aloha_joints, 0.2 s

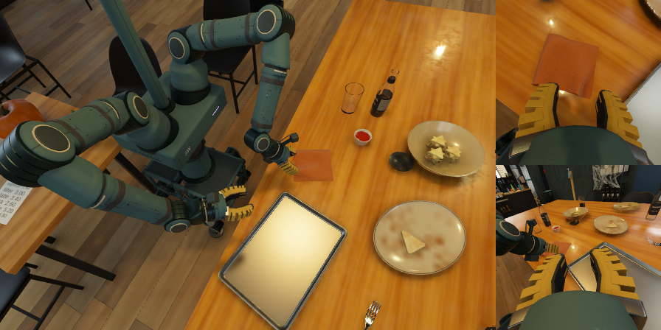R joints 53 32 20 130 91 49 6, 493 -246 232, 69 68 -25, 70 -72 0, 36. L joints -4 65 23 112 66 -67 141, 543 18 88, 55 30 -78, 47 -88 -1, 54. Torso joints 116. Camera 699 -503 941, -30 44 -85, 90 44 -9
[-0.066, 1.138, 0.399, 1.961, 1.157, -1.177, 2.453, 0.62, 0.927, 0.559, 0.348, 2.264, 1.594, 0.856, 0.098, 0.41, 0.116]

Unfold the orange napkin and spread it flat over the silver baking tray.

[-0.083, 1.181, 0.390, 1.960, 1.138, -1.219, 2.542, 0.60, 0.927, 0.559, 0.348, 2.264, 1.593, 0.856, 0.098, 0.40, 0.116]
